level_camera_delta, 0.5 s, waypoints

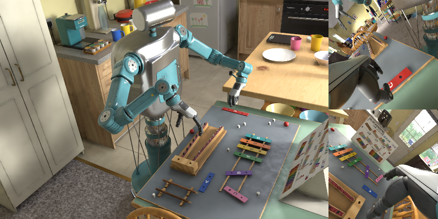R 29 843 1135, 0 100 0, 84 0 -55, 96, tips 15 -12 123, 21 106 124, 4 106 125. L 312 1043 1598, 0 100 0, 55 0 84, 19, tips 17 -23 106, 17 -71 107, 6 -43 74. Base. Camera 1098, -5 54 84, 100 9 0

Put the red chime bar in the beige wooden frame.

R500500500 L500527498500500500501t500500500i500499500m500500500
